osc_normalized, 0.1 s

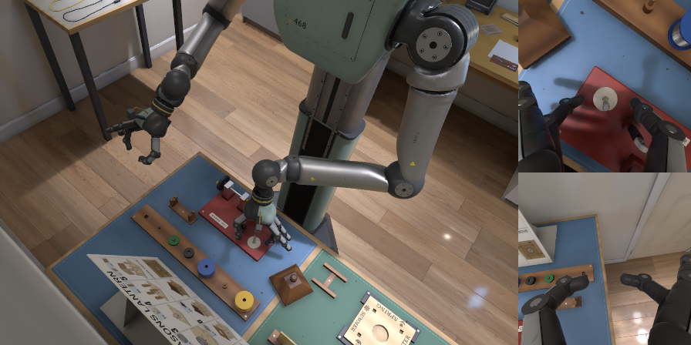R 497 -296 991, 71 -6 -71, -8 -100 -1, 41, tips 0 -31 129, 23 102 129, 0 29 130, -23 102 129. L 393 83 833, 28 18 -94, 50 -87 -1, 67, tips 0 47 145, 23 -102 130, 0 -38 147, -23 -99 132. Base. Camera 849 352 1847, -51 -33 -79, -64 77 9

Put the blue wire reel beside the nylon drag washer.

[0.000, 0.000, 0.000, 0.000, 0.000, 0.000, 0.34, 0.000, 0.000, 0.000, 0.000, 0.000, 0.000, 0.000, 0.000, 0.000, 0.000, 0.000, 0.000, -0.013, -0.008, 0.059, 0.000, 0.000, 0.000, 0.03, 0.000, 0.000, 0.000, 0.000, 0.000, 0.000, 0.000, 0.000, 0.000, 0.000, 0.000, 0.000, 0.000, 0.000, 0.000]
